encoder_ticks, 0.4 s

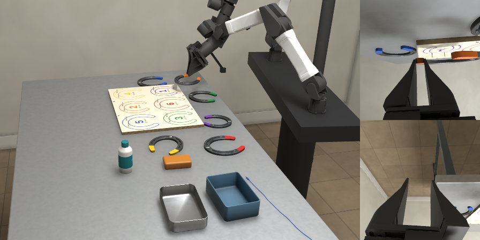R joints 1 -9 121 46 90 0, 339 -296 101, 37 1 -93, -1 100 0, 36. L joints 44 43 74 26 133 43, 519 -18 58, 79 18 -59, -22 97 -1, 13. Camera 748 1897 778, -9 -89 -44, -100 9 2
2057,1947,3425,2571,3070,2048,36,2553,2537,2896,2342,3557,2533,13

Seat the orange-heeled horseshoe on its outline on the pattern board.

2057,1947,3425,2571,3070,2048,36,2391,2496,2994,2134,3343,2250,3
